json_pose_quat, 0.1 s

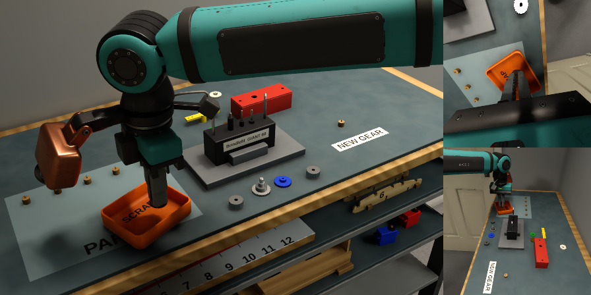R 553 594 57, 0 0 -100, -100 -4 0, 7. Camera 6 755 520, 74 -36 -56, -45 -89 -2
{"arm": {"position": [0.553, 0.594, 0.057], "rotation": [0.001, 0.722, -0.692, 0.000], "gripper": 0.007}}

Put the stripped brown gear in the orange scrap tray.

{"arm": {"position": [0.553, 0.594, 0.035], "rotation": [0.000, 0.722, -0.692, 0.000], "gripper": 0.000}}
